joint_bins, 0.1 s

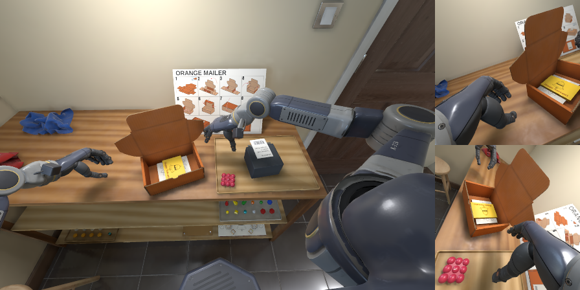R joints 62 87 -95 100 91 -48 -8, 499 -192 933, 0 0 -100, 72 70 1, 96, tips 15 -9 124, 21 102 125, 4 103 125, -13 103 122, -28 102 103. L joints 64 55 -72 88 81 -59 -5, 550 214 918, 1 -44 -90, -93 33 -17, 33, tips 15 -23 124, 21 -70 125, 4 -70 126, -12 -71 122, -27 -73 109. Torso joints 555. Base. Head -21 49. Camera 106 -29 1413, 61 -24 -75, -36 -93 0

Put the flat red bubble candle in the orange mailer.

132 132 125 140 105 129 168 254 128 128 128 128 128 128 128 128 128 128 128 128 128 128 128 128 128 128 128 128 128 128 85 128 128 128 128 128 128 128 128 128 128 128 128 128 128 128 128 128 128 128 128 128
